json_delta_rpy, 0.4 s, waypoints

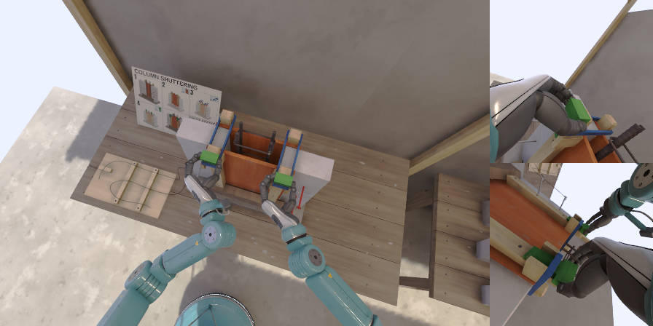R 667 -58 481, 99 0 -14, 0 100 1, 43, tips 15 16 124, 21 74 125, 5 75 126. L 667 168 483, 98 0 -19, 0 -100 -1, 44, tips 15 -14 124, 20 -72 125, 4 -73 125. Base. Camera 423 -6 1203, 35 9 -93, 30 -95 2

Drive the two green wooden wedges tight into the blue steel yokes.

{"right": {"position": {"x": 1.1, "y": 0.3, "z": -13.8}, "rotation": {"roll": 0.1, "pitch": 0.1, "yaw": 0.0}, "grip": 0.30, "thumb": {"thumb_x": 3.3, "thumb_y": 38.0, "thumb_z": -12.0}, "index": {"index_x": -0.9, "index_y": -24.7, "index_z": -7.0}, "middle": {"middle_x": -0.3, "middle_y": -15.7, "middle_z": -4.4}}, "left": {"position": {"x": 2.1, "y": -0.6, "z": -13.9}, "rotation": {"roll": 0.1, "pitch": 0.1, "yaw": -0.1}, "grip": 0.30, "thumb": {"thumb_x": 2.8, "thumb_y": -39.8, "thumb_z": -11.9}, "index": {"index_x": -0.3, "index_y": 25.6, "index_z": -7.8}, "middle": {"middle_x": 0.6, "middle_y": 14.1, "middle_z": -4.3}}}
